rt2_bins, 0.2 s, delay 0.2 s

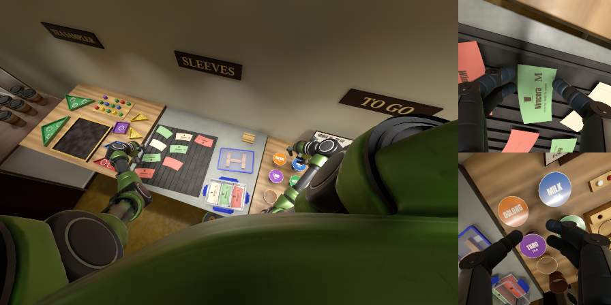R 312 -419 216, 8 -13 -99, -79 -61 1, 30, tips 0 -24 146, 12 23 147, -12 23 147. L 592 437 36, 0 0 -100, 95 -30 0, 47, tips 0 32 145, 12 -31 147, -12 -31 147. Base. Camera 92 -13 954, 40 -10 -91, -23 -97 0

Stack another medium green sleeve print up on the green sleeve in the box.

0 128 128 128 128 128 128 195 128 128 128 128 128 128 128 128 128 128 128 128 128 128 128 162 128 128 128 128 128 128 128 128 128 128 128 128
